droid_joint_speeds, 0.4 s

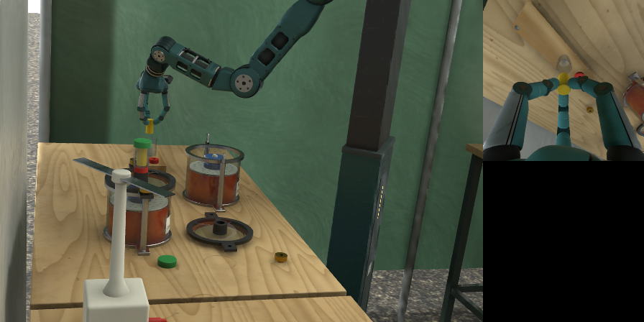R joints -9 26 85 -28 -82 -136, 568 30 146, 0 1 -100, -79 61 0, 18, tips 0 -17 152, 15 9 151, -15 9 151. Torso joints 833. Base. Camera -417 1915 660, 32 -90 -28, -93 -36 9

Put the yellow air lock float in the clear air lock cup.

[0.07, -0.08, 0.00, 0.05, 0.13, 0.01, 0.98, 0.000, 0.000, 0.000, 0.000, 0.000, 0.000, 0.000, 0.000, 0.000, 0.000, 0.000, 0.000, 0.000]
